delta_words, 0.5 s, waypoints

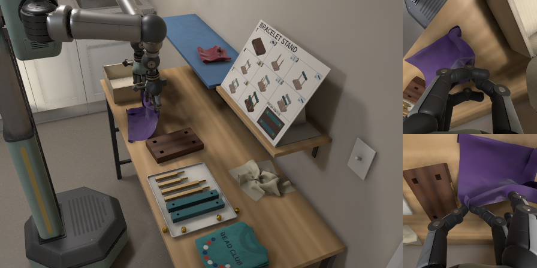R -173 958 1426, 6 100 1, -41 2 91, 1, tips 0 -12 145, 23 77 145, 0 6 145, -23 77 145. L -253 958 1599, 4 100 -1, 37 0 93, 1, tips 0 9 144, 23 18 115, 0 -9 146, -23 18 115. Base. Camera 1113, 2 61 79, 100 -3 0

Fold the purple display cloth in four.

R right 19 down 24 away 7 tipaway 0 close 1t500507497i500500500m500491496r500500500 L right 20 down 25 away 4 tipaway 0 close 1t500497499i500500500m500507497r500500500 B500500500
